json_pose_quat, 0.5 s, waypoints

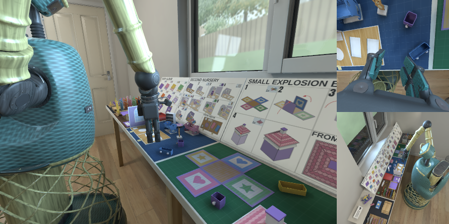R 492 -81 60, 1 18 -98, 10 -98 -18, 51. Camera 567 -686 304, -2 97 -24, 100 1 -5
{"arm": {"position": [0.492, -0.081, 0.060], "rotation": [0.090, -0.995, -0.047, -0.010], "gripper": 0.051}}

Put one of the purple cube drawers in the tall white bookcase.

{"arm": {"position": [0.565, -0.076, 0.059], "rotation": [0.091, -0.996, 0.010, -0.017]}}
